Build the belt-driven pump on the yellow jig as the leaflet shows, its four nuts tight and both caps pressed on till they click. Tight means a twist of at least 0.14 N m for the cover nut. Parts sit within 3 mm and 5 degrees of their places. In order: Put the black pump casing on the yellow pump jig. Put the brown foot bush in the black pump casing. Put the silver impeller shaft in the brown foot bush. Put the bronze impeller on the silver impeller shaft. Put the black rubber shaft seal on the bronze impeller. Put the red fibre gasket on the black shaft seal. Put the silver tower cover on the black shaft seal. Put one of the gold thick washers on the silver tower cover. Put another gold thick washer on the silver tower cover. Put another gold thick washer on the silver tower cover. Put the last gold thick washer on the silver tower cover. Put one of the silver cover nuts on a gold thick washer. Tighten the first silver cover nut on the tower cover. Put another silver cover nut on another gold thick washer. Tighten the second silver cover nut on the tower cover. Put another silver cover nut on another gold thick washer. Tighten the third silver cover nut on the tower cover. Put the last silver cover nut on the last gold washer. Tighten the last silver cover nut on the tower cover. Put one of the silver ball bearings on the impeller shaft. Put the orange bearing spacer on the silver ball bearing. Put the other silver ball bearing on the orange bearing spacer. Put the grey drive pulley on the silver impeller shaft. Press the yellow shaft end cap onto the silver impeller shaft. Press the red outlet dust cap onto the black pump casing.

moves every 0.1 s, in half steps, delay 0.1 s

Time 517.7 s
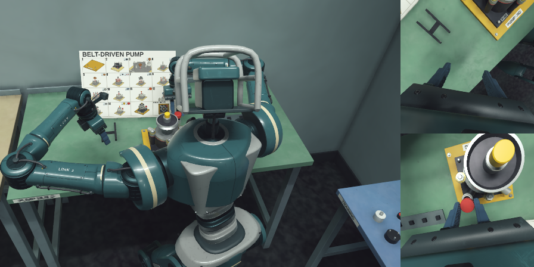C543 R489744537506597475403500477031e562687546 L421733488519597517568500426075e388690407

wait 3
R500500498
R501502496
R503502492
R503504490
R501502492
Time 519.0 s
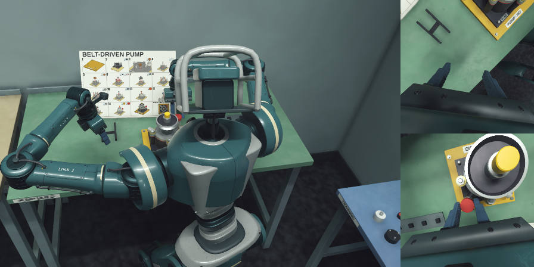C543 R490746535506597475403500477031e562688546 L421734488519597517568500426075e388690407

R500512500e498496500
R500512500e498496500
R500510500
R500510500
R500512500
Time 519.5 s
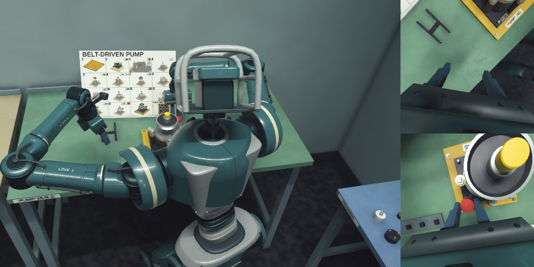C543 R490749535506597475403500477031e562688546 L421733488519597517568500426075e388690407

R500516500
R500516500
hold
R500514500
R500510500
R500506500
R500504500
R500502500
hold
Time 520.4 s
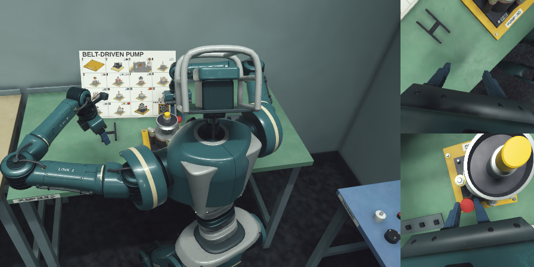C543 R490749535506597475403500477031e562688546 L421734488519597517568500426075e388690407

hold
R500502500500500500510
R500502500500500500509
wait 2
R500494500
R500486500
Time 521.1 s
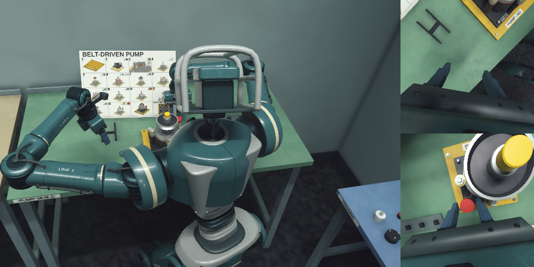C543 R490749535506597475403500477040e562688546 L421733488519597517568500426075e388690407

R502468500500498500500
R504450501500494500500
R522436503502488500500
R551430509502482500500
R581440516500476500535
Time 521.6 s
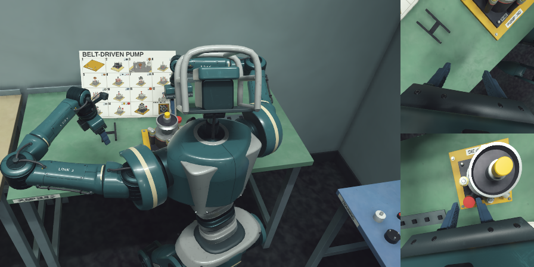C543 R492739535507597476404500473040e564684546 L421734488519597517568500426075e388690407

R600462518500472500500
R608482520500472498500e589498483
R610488520498470498500e590502477
R612490520498470498500e587508472
R610492520498472498500e583510468
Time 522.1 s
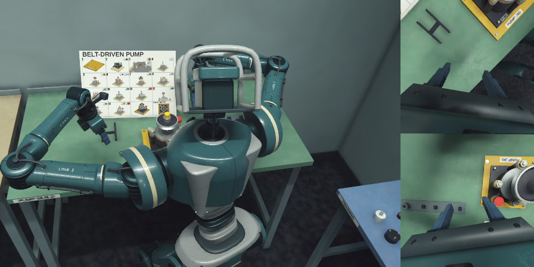C543 R514730540512597479412500453068e585682542 L421733488519597517568500426075e388690407

R598498518500476498500
R583508514500482498500
R559520510498486498500
R533526507498490498500
R516524504
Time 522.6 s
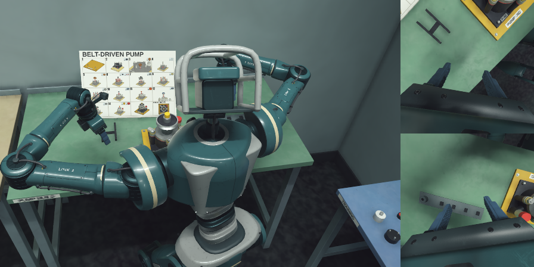C543 R541730544517597481425500434075e604686534 L421733488519597518568500426075e388690407

hold
R500504500500500500500
hold
R500500500
hold
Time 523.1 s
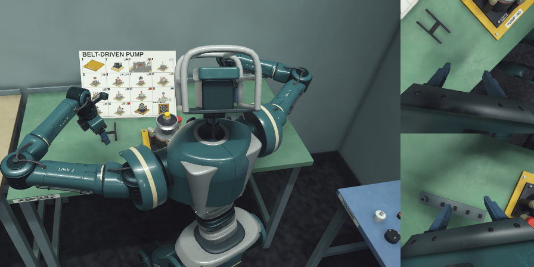C543 R543733545518597481426500432075e605687533 L421734488519597517568500426075e388690407

hold
hold
hold
hold
hold
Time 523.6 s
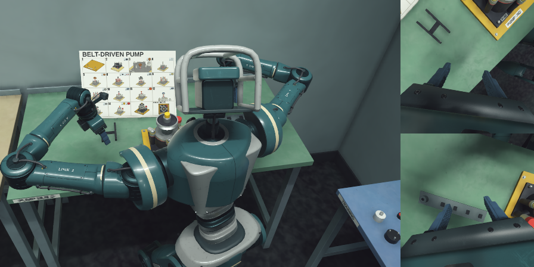C543 R543733545518597481426500432075e605687533 L421734488519597517568500426075e388690407

hold
